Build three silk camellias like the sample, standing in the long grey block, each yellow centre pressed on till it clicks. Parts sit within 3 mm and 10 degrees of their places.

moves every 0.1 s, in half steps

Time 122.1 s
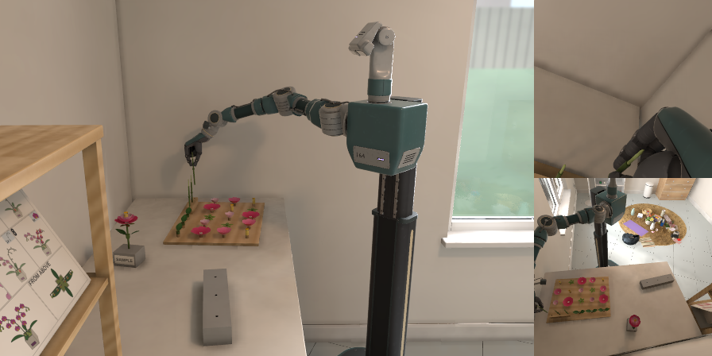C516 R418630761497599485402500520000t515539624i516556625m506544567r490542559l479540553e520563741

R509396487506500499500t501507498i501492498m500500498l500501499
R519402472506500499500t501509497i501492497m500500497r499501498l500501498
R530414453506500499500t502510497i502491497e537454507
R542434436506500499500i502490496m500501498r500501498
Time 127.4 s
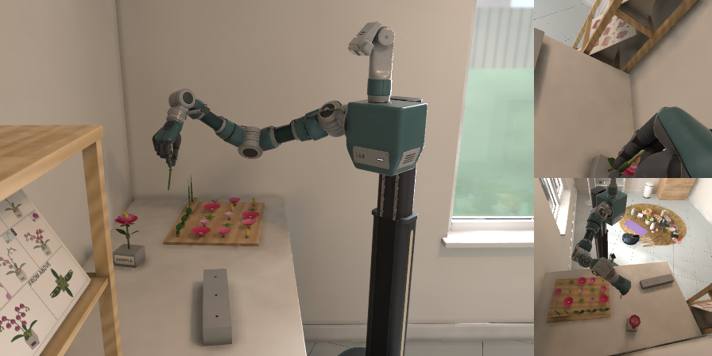C516 R420603640500600500463500407000t516539624i516556625m507544567r490542559l479540553e486597699

R507506495500494500500e497510486
R504502496
hold
hold
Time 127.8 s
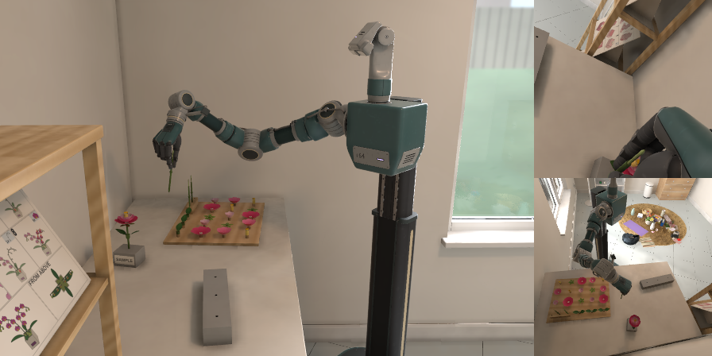C516 R420604639500600500464500407000t516539624i516556625m507544567r490542559l479540553e486598697

R504496500
hold
hold
R506498501
R506498503
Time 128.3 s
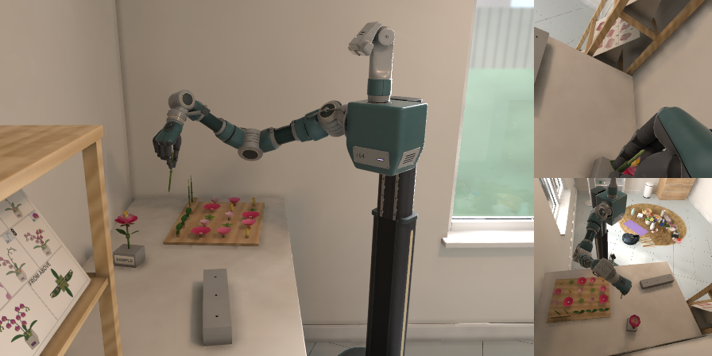C516 R421603639500600500464500407000t516539624i516556625m507544567r490542559l479540553e486598698

R506498503
hold
hold
R506486499
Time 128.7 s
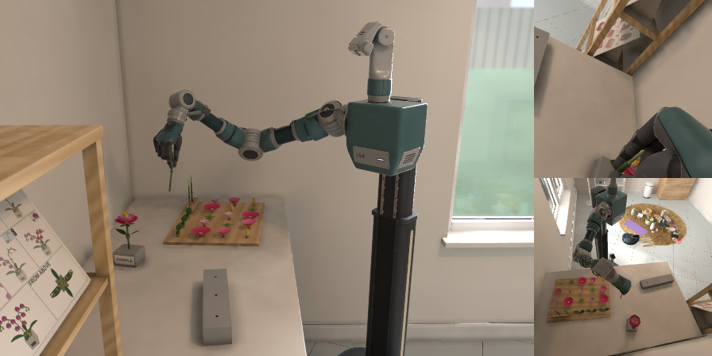C516 R421603639500600500464500407000t516539624i516556625m507544567r490542559l479540553e486598698

R508472499
R510460497t499504499
R513460493
R524478474500504498500
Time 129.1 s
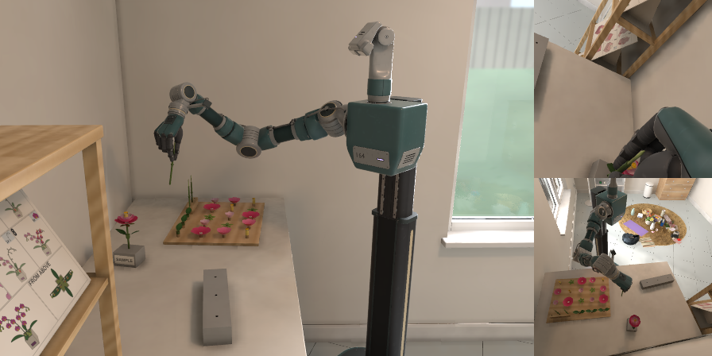C516 R422596639500600500464500407000t515539624i516556625m507544567r490542559l479540553e484595697

R534502453498508498500
R540528435496516498500
R543546428496524496500
R545552428494528495500
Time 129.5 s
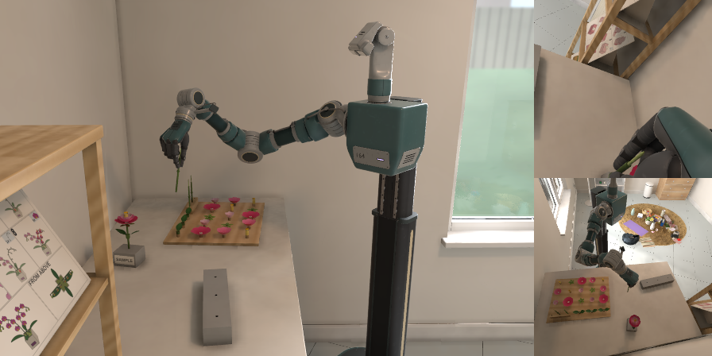C516 R430601626502600498454499411000t514539624i516556625m507544567r490542559l479540553e486601694

R544550432492530495500t501506498i501494498m500500499
R542548438494532495500t501507497i501493498m500500498r499500499l500501499
R538546439494532495500t501508497i501492497m500500497r499501498
R536544439492532495500t501509497i501491497l500501498
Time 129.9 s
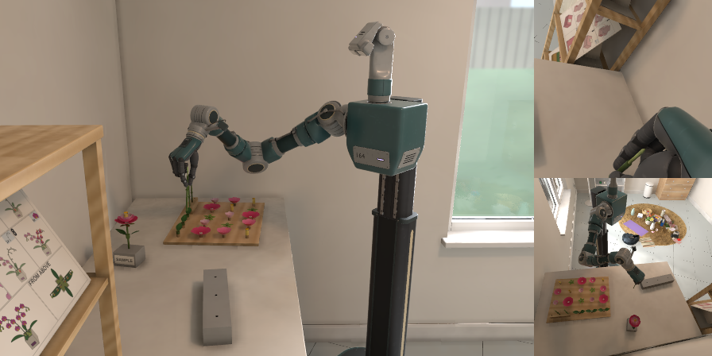C516 R438612611504600493434498425000t515540624i516555625m507544565r490542558l479541553e489610690

R537544441494532495500t501507497i501492497m500501498r500501498
R537544441494532495500t501504499i501496499r500500499
R538544439494532495500m500500501r500499500l500500501
R538546437494530495500t501504499i501497499r500499501l500499501
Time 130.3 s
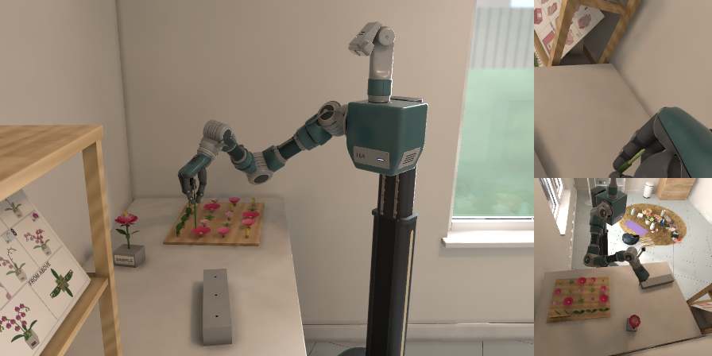C516 R446622598506599487418498443000t515539624i516555625m507545564r490543557l478542552e492619682

R540548435494530495500m500499502r500499502l501499502
R542550434494530495500m500500502
R540548435494526495500i500496499
R535542443496520498500
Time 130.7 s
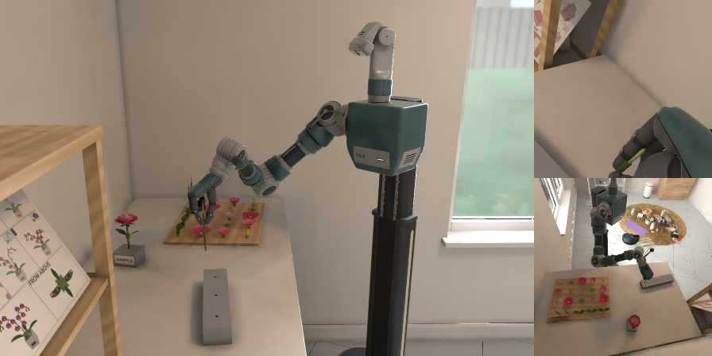C516 R454633583506598482407499462000t515539624i517556625m507544566r490542559l479541553e497627670

R528534454498514498500
R523524466500508500500
R516516477500504500500
R509508489
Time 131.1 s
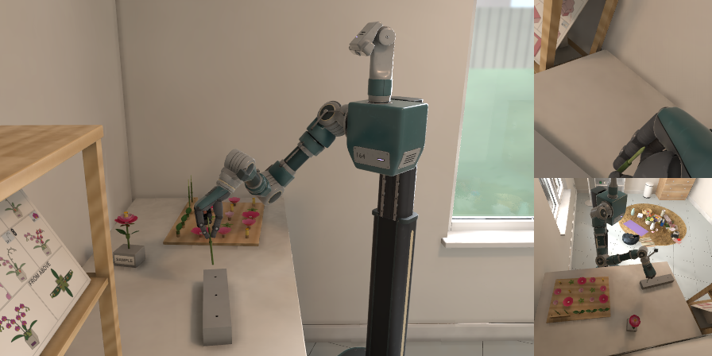C516 R459639575506598481405500469000t515539624i516556625m507544566r490542559l479541553e500631664

hold
hold
hold
R506502499500500502500
